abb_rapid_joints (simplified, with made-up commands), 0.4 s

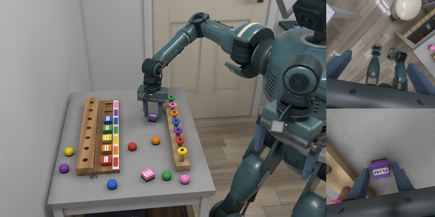R joints 98 110 -117 119 -102 74 154, 250 -484 28, 0 1 -100, 61 -79 -1, 45. L joints 119 41 -93 109 -64 98 -111, 389 151 307, 0 0 -100, 0 -100 0, 110. Torso joints 368. Base. Camera 953 425 819, -53 -64 -55, -77 64 0
T_ROB_R: MoveAbsJ [97.9,109.8,-117.3,119.3,-101.8,73.9,153.9], v10, fine, tool0;
T_ROB_R: g_MoveTo 45.2;
T_ROB_L: MoveAbsJ [119.3,41.5,-92.9,108.8,-63.7,98.4,-111.2], v10, fine, tool0;
T_ROB_L: g_MoveTo 110.0;
Set_torso [368.0];
Set_base [0.0,0.0,0.0];

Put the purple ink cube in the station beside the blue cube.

T_ROB_R: MoveAbsJ [98.5,109.2,-119.4,118.6,-102.6,72.3,154.1], v30, fine, tool0;
T_ROB_R: g_MoveTo 44.0;
T_ROB_L: MoveAbsJ [119.2,41.5,-92.9,108.9,-63.8,98.3,-111.2], v10, fine, tool0;
Set_torso [369.7];
Set_base [-0.2,0.1,0.0];
